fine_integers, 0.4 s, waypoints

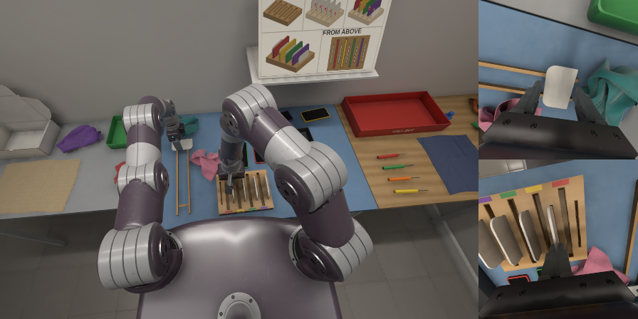R 361 10 876, 1 1 -100, -7 100 1, 3. L 591 253 844, 0 1 -100, 100 10 0, 64. Base. Head -3 60. Camera 10 -2 1671, 49 -3 -87, -5 -100 0
36108,1039,87613,-1086,31280,192,284,59103,25257,84438,-21094,-23273,-107,6355,0,0,0,-510,10507

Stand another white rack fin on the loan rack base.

36101,1037,86805,-1068,31280,152,6,59106,25244,84437,-21090,-23270,-100,6355,-6,-2,-1,-525,10482
